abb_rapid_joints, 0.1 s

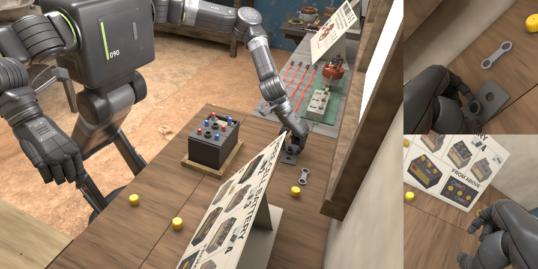R joints 127 106 -113 135 -108 73 -148, 325 -394 237, 0 0 -100, 100 0 0, 20, tips 15 22 124, 15 72 126, 6 44 74, -10 41 66, -21 39 59. L joints 78 39 -103 82 46 -47 68, 587 223 26, 0 0 -100, -100 -4 0, 17, tips 15 -24 124, 15 -69 126, 7 -44 74, -10 -40 66, -22 -39 59. Torso joints 343. Base. Camera 780 -587 671, -46 65 -61, 81 58 2
T_ROB_R: MoveAbsJ [126.7,106.0,-113.4,135.2,-107.8,72.8,-148.0], vmax, fine, tool0;
T_ROB_R: g_MoveTo 20.3;
T_ROB_R: Set_thumb [14.9,22.3,124.1];
T_ROB_R: Set_index [15.2,71.6,125.6];
T_ROB_R: Set_middle [6.1,43.6,74.0];
T_ROB_R: Set_ring [-9.8,40.5,66.0];
T_ROB_R: Set_little [-21.5,39.1,59.3];
T_ROB_L: MoveAbsJ [77.5,39.5,-103.0,81.6,45.6,-46.9,67.7], vmax, fine, tool0;
T_ROB_L: g_MoveTo 17.5;
T_ROB_L: Set_thumb [15.1,-23.8,124.1];
T_ROB_L: Set_index [15.1,-69.0,125.7];
T_ROB_L: Set_middle [6.6,-43.5,73.7];
T_ROB_L: Set_ring [-9.9,-40.1,65.8];
T_ROB_L: Set_little [-21.7,-39.3,59.4];
Set_torso [343.3];
Set_base [0.0,0.0,0.0];

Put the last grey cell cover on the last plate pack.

T_ROB_R: g_MoveTo 20.1;
T_ROB_R: Set_thumb [15.0,22.3,124.1];
T_ROB_R: Set_index [15.2,70.8,125.5];
T_ROB_R: Set_middle [6.3,43.5,74.1];
T_ROB_R: Set_ring [-9.9,40.5,66.1];
T_ROB_R: Set_little [-21.3,39.0,58.8];
T_ROB_L: g_MoveTo 11.8;
T_ROB_L: Set_thumb [15.1,-27.1,124.1];
T_ROB_L: Set_index [15.1,-63.1,124.7];
T_ROB_L: Set_middle [6.5,-43.7,73.6];
T_ROB_L: Set_ring [-9.9,-40.1,66.0];
T_ROB_L: Set_little [-21.1,-39.0,59.3];
Set_base [0.2,0.0,0.0];
